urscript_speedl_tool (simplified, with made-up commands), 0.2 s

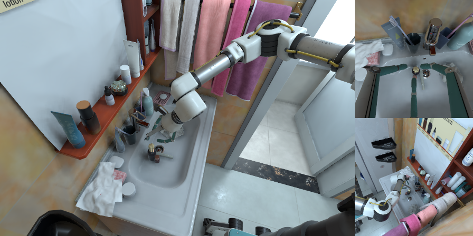R -64 673 481, -48 86 18, 73 28 62, 43, tips 0 -28 199, 24 14 199, -24 14 199. Base. Camera 895, 5 75 66, 100 -6 0

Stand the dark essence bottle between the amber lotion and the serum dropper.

speedl(in_tool([-0.071, 0.081, 0.094, 0.04, 0.03, -0.14]), a=5)
rq_move(192)
set_thumb([0.000, 0.000, 0.000])
set_index([0.000, 0.000, 0.000])
set_middle([0.000, 0.000, 0.000])
set_base([0.000, 0.000, 0.00])
